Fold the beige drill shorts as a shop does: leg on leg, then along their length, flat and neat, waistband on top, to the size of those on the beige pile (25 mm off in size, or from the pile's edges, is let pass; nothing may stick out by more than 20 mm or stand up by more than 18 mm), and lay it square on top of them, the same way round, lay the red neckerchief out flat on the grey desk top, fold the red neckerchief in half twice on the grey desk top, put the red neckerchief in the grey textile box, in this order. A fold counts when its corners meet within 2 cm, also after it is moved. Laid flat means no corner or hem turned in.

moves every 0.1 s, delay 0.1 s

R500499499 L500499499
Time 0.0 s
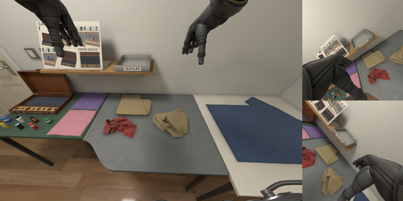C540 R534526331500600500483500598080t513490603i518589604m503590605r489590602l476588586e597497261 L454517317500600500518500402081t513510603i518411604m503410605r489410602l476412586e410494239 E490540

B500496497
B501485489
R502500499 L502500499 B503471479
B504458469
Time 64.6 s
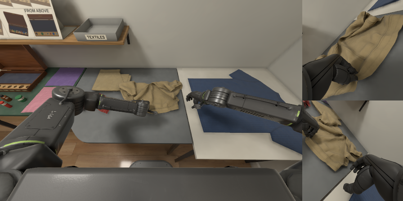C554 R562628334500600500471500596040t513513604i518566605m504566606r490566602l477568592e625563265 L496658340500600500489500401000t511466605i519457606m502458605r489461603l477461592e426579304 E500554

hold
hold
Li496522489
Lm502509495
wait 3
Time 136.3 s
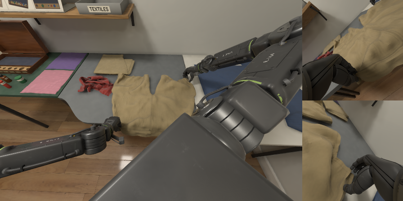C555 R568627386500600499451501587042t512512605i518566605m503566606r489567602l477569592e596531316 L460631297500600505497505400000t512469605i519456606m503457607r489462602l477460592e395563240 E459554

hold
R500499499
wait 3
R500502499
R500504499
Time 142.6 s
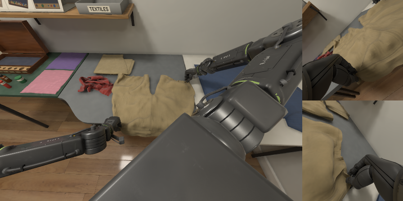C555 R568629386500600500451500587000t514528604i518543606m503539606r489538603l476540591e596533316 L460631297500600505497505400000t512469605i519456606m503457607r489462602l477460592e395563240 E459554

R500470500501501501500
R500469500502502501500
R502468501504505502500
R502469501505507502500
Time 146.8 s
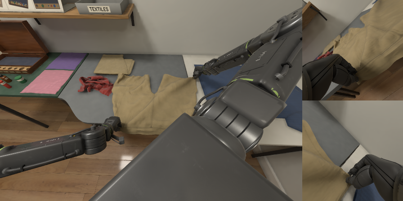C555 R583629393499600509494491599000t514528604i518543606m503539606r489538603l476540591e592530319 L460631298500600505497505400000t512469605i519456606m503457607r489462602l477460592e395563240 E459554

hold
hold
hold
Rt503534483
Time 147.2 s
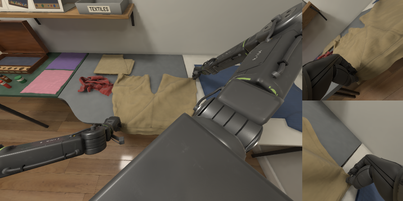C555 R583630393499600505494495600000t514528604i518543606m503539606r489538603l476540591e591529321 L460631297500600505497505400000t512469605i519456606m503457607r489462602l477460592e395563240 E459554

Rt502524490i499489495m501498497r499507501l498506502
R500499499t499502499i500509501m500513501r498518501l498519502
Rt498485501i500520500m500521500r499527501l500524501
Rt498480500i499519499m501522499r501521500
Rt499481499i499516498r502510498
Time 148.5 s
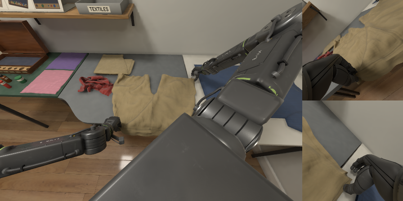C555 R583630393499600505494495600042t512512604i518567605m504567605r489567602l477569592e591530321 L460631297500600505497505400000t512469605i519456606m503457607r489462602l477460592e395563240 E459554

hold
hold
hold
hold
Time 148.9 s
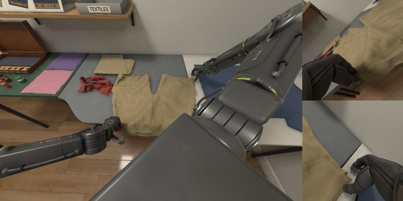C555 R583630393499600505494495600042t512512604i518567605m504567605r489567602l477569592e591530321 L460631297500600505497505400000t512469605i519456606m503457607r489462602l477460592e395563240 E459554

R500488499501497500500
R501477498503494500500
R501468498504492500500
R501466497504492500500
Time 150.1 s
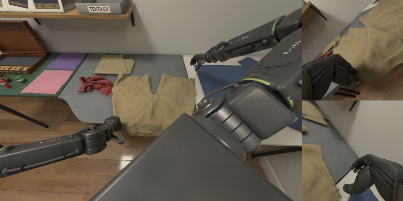C555 R572604390497599514469486594042t512512604i518567605m504567605r489567602l477569592e595516308 L460631298500600505497505400000t512469605i519456606m503457607r489462602l477460592e395563240 E459554

R480489494
R490494496
hold
hold
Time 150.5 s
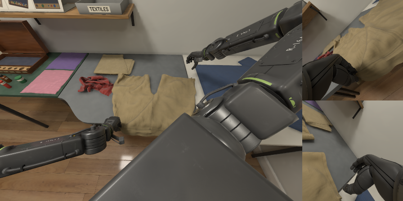C555 R566600389495599514465485592042t512512604i518567605m504567605r489567602l477569592e592512307 L460631298500600505497505400000t512469605i519456606m503457607r489462602l477460592e395563240 E459554

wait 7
R500499499e497499502
Re496498503
Re495497503
Re494496504
Re492494505
Re488491507
R499499499e483488510
R488498498500499500500e497499504
R473496497500498500500e488493509
R460494497500497500500e520527497
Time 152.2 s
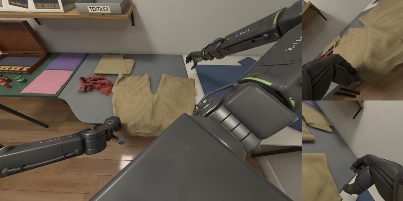C555 R562600389494599514464485592042t512512604i518567605m504567605r489567602l477569592e591511308 L460631298500600505497505400000t512469605i519456606m503457607r489462602l477460592e394563240 E459554

R455494497500496500500e528539497
R449496494498495500500
R437499487
R432498487494492500500
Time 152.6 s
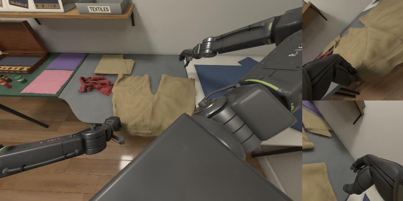C555 R550598390494598517463482591042t512512604i518567605m504567605r489567602l477569592e596518307 L460631298500600505497505400000t512469605i519456606m503457607r489462602l477460592e395563240 E459554

R440496494498495500500
R441496496500496500500
R441497497
R440497498501498501500
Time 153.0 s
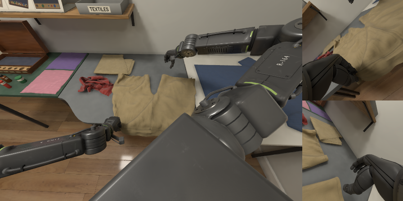C555 R528597387494599513457486589042t512512604i518567605m504567605r489567602l477569592e597533315 L460631298500600505497505400000t512469605i519456606m503457607r489462602l477460592e395563240 E459554

R439498498
R438499498
R438500498
R437500498500500500500
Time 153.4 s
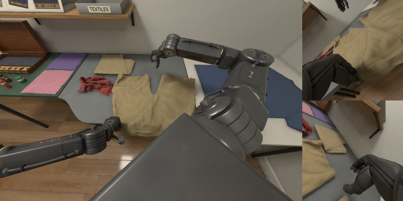C555 R506597387493599513456485588042t512512604i518567605m504567605r489567602l477569592e590558326 L460631297500600505497505400000t512469605i519456606m503457607r489462602l477460592e395563240 E459554

R436501498e437545525
R436503497499500500500e439523523
R437504498e443505522
R440505498500501500500e446497519
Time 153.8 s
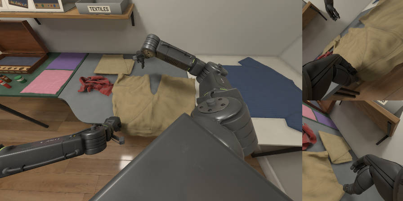C555 R484598387493599512456486589042t512512604i518567605m504567605r489567602l477569592e569577335 L461631297500600505497505400000t512469605i519456606m503457607r489462602l477460592e395563240 E459554

R442505499500501499500e446497515
R445506500
R446507500499501500500
R449509500499502500500e449499503
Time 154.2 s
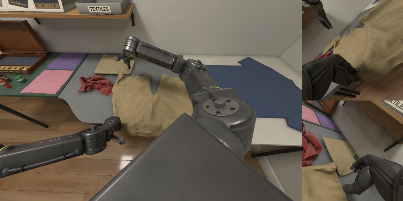C555 R464600388495599511457488589042t512512604i518567605m504567605r489567602l477569592e550576341 L461631297500600505497505400000t512469605i519456606m503457607r489462602l477460592e395563240 E459554

R452509499499502500500e453491503
R455509500499502500500e457484502
R460508500499502500500e459485500
R473505500
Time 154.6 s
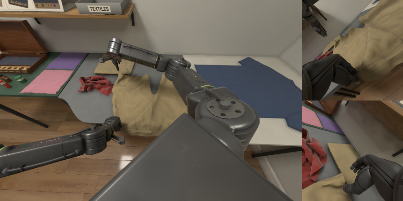C555 R446603388496599509459490590042t512512604i518567605m504567605r489567602l477569592e533574342 L461631297500600505497505400000t512469605i519456606m503457607r489462602l477460592e395563240 E459554

R487503500
hold
hold
hold
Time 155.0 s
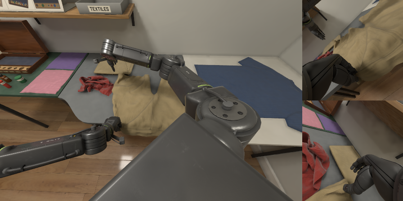C555 R441604388496600509460490591042t512512604i518567605m504567605r489567602l477569592e526572342 L461631297500600505497505400000t512469605i519456606m503457607r489462602l477460592e395563240 E459554

hold
hold
hold
R500500499
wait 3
R501506502500505500500t500501500i500499500m500499500r500499500l500499500
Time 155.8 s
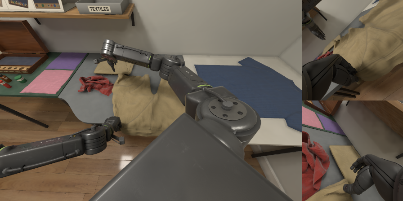C555 R441604388496600509460490591042t512512604i518567605m504567605r489567602l477569592e526572342 L461631297500600505497505400000t512469605i519456606m503457607r489462602l477460592e395563240 E459554

R502513505499509499500t500505500i500498500
R502520507498513499500t500501500i500499500
R502523508498514499500
R501525507498515499500
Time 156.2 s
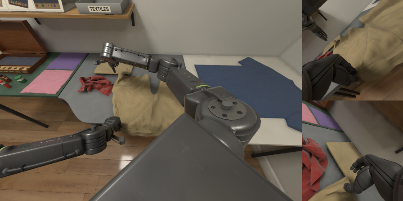C555 R442610390497600507470492595039t512514604i518566605m504566605r489567602l477568592e523573341 L461631297500600505497505400000t512469605i519456606m503457607r489462602l477460592e395563240 E459554

R501526506497515499500
R501526504497515499500
R501526503497514499500
R501524502497512500500
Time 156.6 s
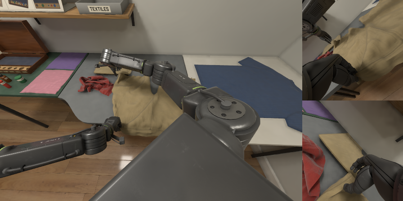C555 R442620393500600503490497599040t512513604i518566605m504566605r489566602l477568592e515577338 L461631297500600505497505400000t512469605i519456606m503457607r489462602l477460592e395563240 E459554

R501520502497510500500
R501513500
R501506499499503500500
hold
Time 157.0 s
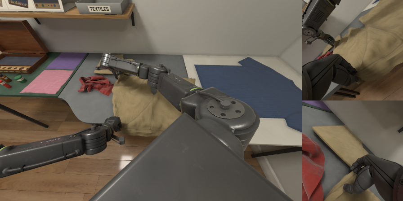C555 R442626393500600500498500600040t512513604i518566605m504566605r489566602l477568592e512578336 L461631297500600505497505400000t512469605i519456606m503457607r489462602l477460592e395563240 E459554

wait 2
R500500499
R500502499
R500504499
R501506499
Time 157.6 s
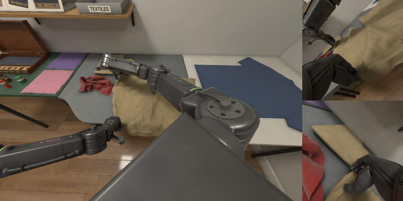C555 R442627393500600500499500600040t512513604i518566605m504566605r489566602l477568592e511578335 L461631297500600505497505400000t512469605i519456606m503457607r489462602l477460592e395563240 E459554

R501506499
R501506499
R500506499
R500506498
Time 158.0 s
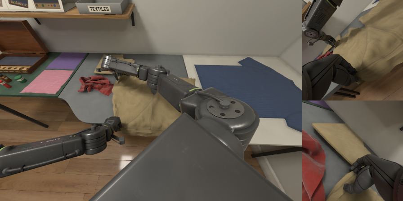C555 R442629394500600500499500600040t512513604i518566605m504566605r489566602l477568592e511580335 L461631297500600505497505400000t512469605i519456606m503457607r489462602l477460592e395563240 E459554

R500506498
R501506499
R501506499
R501506499
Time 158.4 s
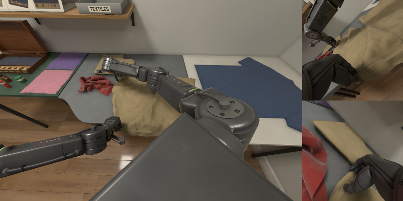C555 R442631393500600500499500600040t512513604i518566605m504566605r489566602l477568592e510580334 L461631297500600505497505400000t512469605i519456606m503457607r489462602l477460592e395563240 E459554

R501507499
R501508499
R501499499
hold
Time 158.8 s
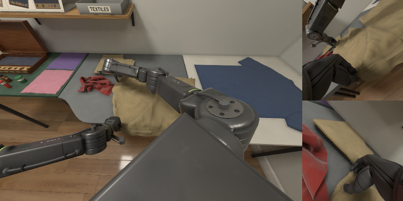C554 R442633394500600501499499600040t512513604i518566605m504565604r489566602l477568592e510581334 L461631298500600505497505400000t512469605i519456606m503457607r489462602l477460592e395563241 E459554

hold
hold
Rm499502501
hold
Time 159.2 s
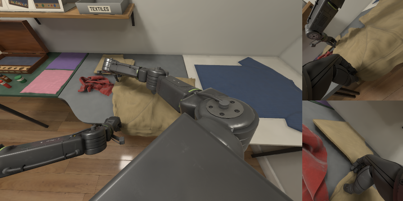C555 R442632394500600501499499600040t512513604i518566605m503565605r489566602l477568592e510581334 L461631297500600505497505400000t512469605i519456606m503457607r489462602l477460592e395563240 E459554

Rt500501500i500499500m500499500r500498500l500498500
R501501499t500505500i500495500m500495500r500495500l500494500
hold
R501502499t500504500i500495500m500495500r500495500l500494500
Rt500504500i500496500m500495500r500495500l500495500
Rt500504500i500496500r500495500l500495500
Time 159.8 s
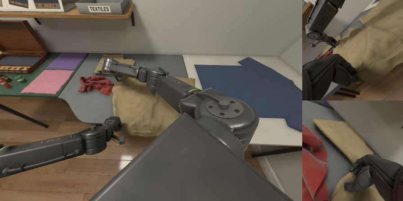C555 R442632394500600501499499600031t512517604i518560605m503561605r489561602l477562592e510581334 L461631297500600505497505400000t512469605i519456606m503457607r489462602l477460592e395563240 E459554

Rt500504500i500496500m500496500r500495500l500495500
Rt500505500i500496500m500496501r500495500l500495500
R500502499t500505500i500496500m500496501r500495500l500495500
Rt500506500i500496500m500496501r500495500l500495500
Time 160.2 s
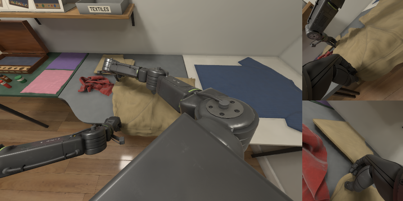C555 R442633394500600500499500600022t512520605i518555605m503555605r489554602l477554592e510581334 L461631298500600505497505400000t512469605i519456606m503457607r489462602l477460592e395563240 E459554

Rt500506499i500496500m500496500r500495500l500495500
Rt500507499i500495500m500496500r500495500l500495500
Ri500495500m500496500r500495500l501495500
R501502499t501506500i500495500m500496501r500495500l501495500
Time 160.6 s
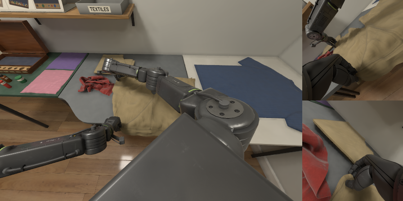C555 R442633394500600500499500600014t512523605i518550605m503550604r489549602l476549592e510581334 L461631298500600505497505400000t512469605i519456606m503457607r489462602l477460592e395563240 E459554

Rt501506500i500495500m500496501r500494500l500495500
Rt501507500i500495500m500496501r501494500l500495500
Rt500508499i500494499m500495500r501494500l500495500
Rt500505499i500494499m500501500
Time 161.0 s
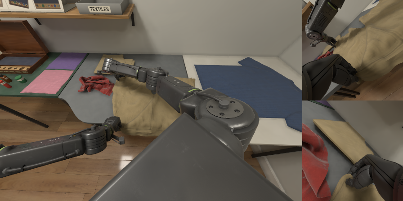C555 R442632394500600500499500600007t512526605i518545606m503546605r489542603l476543592e510581334 L461631298500600505497505400000t512469605i519456606m503457607r489462602l477460592e395563240 E459554

Rt501508498i500497499m500498499
R501502499t502522493i499491496m501495498
Rt504534485i498485493m501491497
R501502499t506539479i497482490m501490495
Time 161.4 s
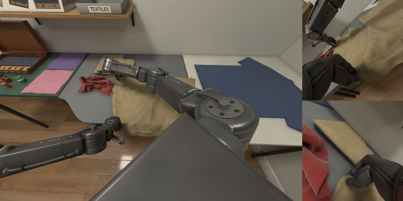C555 R442632394500600500499500600002t512527605i518540605m503544605r490539603l477539592e510581334 L461631298500600505497505400000t512469605i519456606m503457607r489462602l477460592e395563240 E459554

Rm500491495
hold
Rm501491496
hold
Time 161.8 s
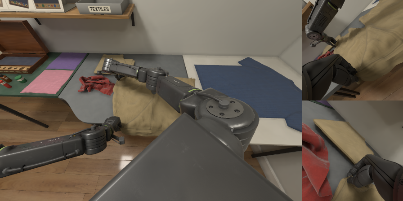C555 R442633394500600500499500600000t510530605i518540605m501542604r490539603l477539592e510581334 L461631298500600505497505400000t512469605i519456606m503457607r489462602l477460592e395563240 E459554

hold
hold
R501503499
hold
R501502500
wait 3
R502494502502500501500 L501496500500502500500
R503485504503499501500 L501492500501505500500
R505477506505498502500 L502488499502506500500
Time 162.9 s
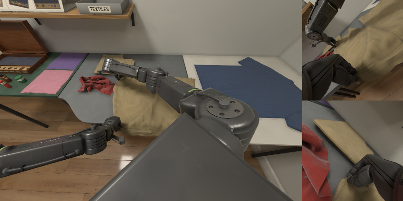C555 R442632394500600501499499600000t510531604i518540605m501542604r490539603l477539592e510581334 L461630298500600505496505400000t512469605i519456606m503457607r489462602l477460592e395563240 E459554

R506472506505498502500r500499499 L503486498502507500500
R507469505506498503500 L504485498502506500500
R507468504506498503500 L504485499501506500500
R508468503506498503500 L505484499501505500500
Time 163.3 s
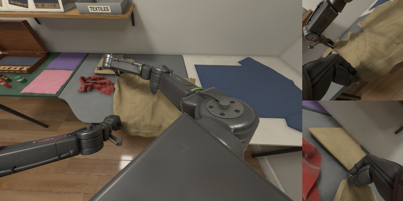C555 R444624396497600507497493600000t510531604i518540605m501542605r490539603l477539592e515579337 L462626297501600507489507401000t512469605i519456606m503457607r489462602l477460592e394560239 E459554

R509467502506498503500 L505483498502504500500
R511466500506498503500 L506482498e500489501
R513465499507498503500e522490508 L508481498502501499500e501487502
R516464498507497503500 L509479497502501499500
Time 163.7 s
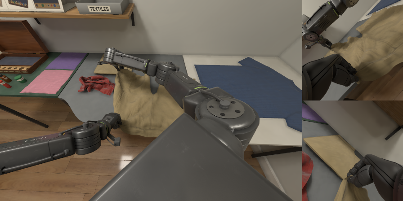C555 R447611397493599515494485599000t510531604i518540605m501542605r490539602l477539592e524576340 L464619297501600510484510402000t512469605i519456606m503457607r489462602l477460592e394555239 E459554

R518464497507497503500 L510479497502501499500
R519465496507497504500e528489507 L511479497502501500500
R520465496507497504500e530482508 L512479497502501500500
R522466496506497504500e532475508 L513480497502501500500
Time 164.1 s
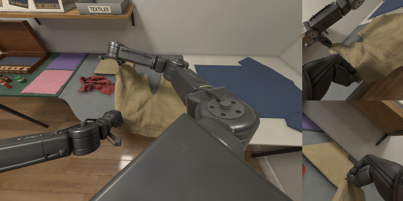C555 R453599396488597523491476597000t510531604i518540605m501543605r490539602l477539592e535572343 L467612297502599512483512402000t512469605i519456606m503457607r489462602l477460592e395551241 E459554

R524467496506497503500e534477505 L514481497502502499500
R526468496506498504500e533483502 L515482496
R528470496505498504500e533487500 L516482497502501500500
R529471496505497504500 L517483496502501500500
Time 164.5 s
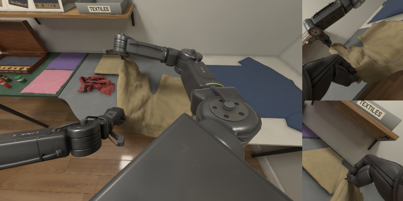C555 R460589396484594529490469595000t510532604i518540605m501543605r490538602l477539592e544566344 L471606297503599514481514403000t512469605i519456606m503457607r489462602l477460592e396548243 E459554

R530472496505497503500 L518484496
R531475496505497503500 L518486496501502499500
R530477496504498503500 L517487497501502499500
R530480496504498503500 L517488497
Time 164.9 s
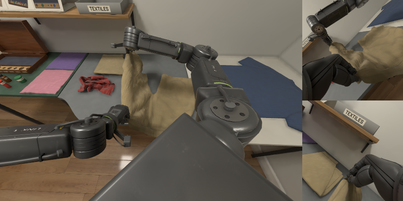C555 R470580395479592534488463592000t510532604i518540605m501543605r490538602l477539592e556562343 L477600296503599516480516403000t513469605i519456606m503457607r489462602l477460592e399545247 E459554

R530481496504498503500 L517489497502501500500
R530484496503498503500 L517491496
R530484496503498503500t507535480 L517491496501501500500e512493512
R529486496503498503500 L517492496501501499500e512488511
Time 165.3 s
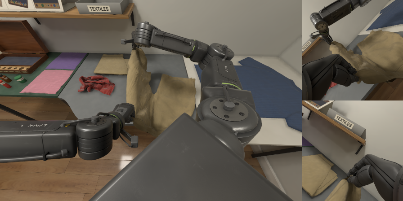C555 R482573393474589538487458590000t510532604i518540605m501543605r490538602l477539592e571559338 L484596295504598518479518404000t513469605i519456606m503457607r489462602l477460592e404543252 E459554

R529487497502498503500 L516493496e514486511
R527489497502498503500 L516494497501501500500e514485511
R525491497 L514495497500501500500e513486509
R517494497501499501500 L510497497500501500500e509491506
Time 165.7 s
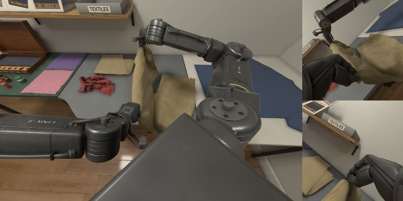C555 R490569392470587539486455588000t510532604i518541605m501543605r490538602l477539592e579557334 L489594295504598519478519404000t513469605i519456606m503457607r489462602l477460592e408539255 E459554

hold
hold
hold
hold
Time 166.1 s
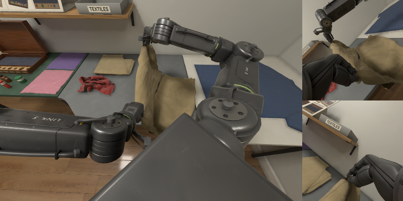C555 R495568392469586540486455588000t510532604i518541605m501543605r490538602l477539592e583555332 L492594294504598519477519405000t513469605i519456606m503457607r489462602l477460592e411537257 E459554

hold
hold
hold
hold
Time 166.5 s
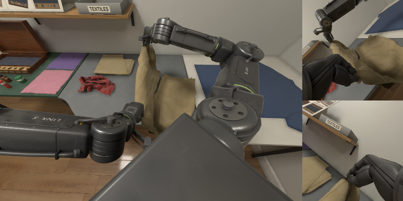C555 R495568392469586540486455588000t510532604i518541605m501543605r490538602l477539592e583555332 L492594294504598519477519405000t513469605i519456606m503457607r489462602l477460592e411537257 E459554

hold
hold
hold
hold
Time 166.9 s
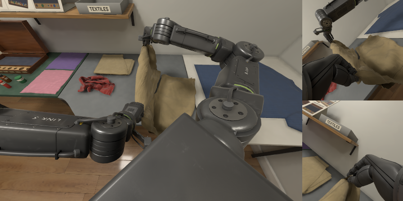C555 R495568392469586540486455588000t510532604i518541605m501543605r490538602l477539592e583555332 L492594294504598519477519405000t513469605i519456606m503457607r489462602l477460592e411537257 E459554

hold
hold
hold
L499499499
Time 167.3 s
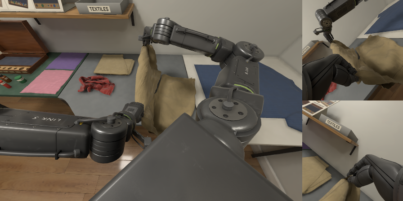C555 R495568392469586540486455588000t510532604i518541605m501543605r490538602l477539592e583555332 L492594294504598519477519405000t513469605i519456606m503457607r489462602l477460592e411537257 E459554

R499498500 L498499499
R497498500 L497499499 B499499499
R495499500 L495500499 B497498498
R493499501 L494500499 B496497498
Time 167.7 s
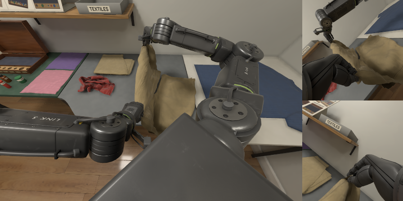C555 R494568392469587539486455588000t510532604i518541605m501543605r490538602l477539592e583555332 L491594295504598519477519405000t513469605i519456606m503457607r489462602l477460592e410537257 E459554

R491498501 L493499499 B495497498
R488498501501499500500 L490499500500499500500 B494496497
R485498501 L487500501 B493496496
R484499501 L486500501 B493495496
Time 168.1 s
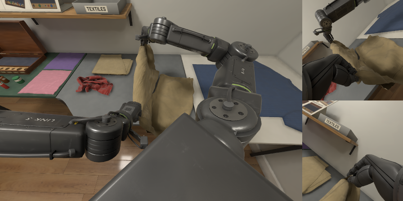C555 R491568393469587539486455588000t510532604i518541605m501543605r490538602l477539592e580556334 L489593295504598519477519405000t513469605i519456606m503457607r489462602l477460592e408537255 E459554

R482499501500499500500 L485500501500499500500 B492495496
R480499501500499500500 L484499501500499500500 B491494495
R478499501500498500500 L482499501500498500500 B489493494
R477498501 L481499500 B489493494
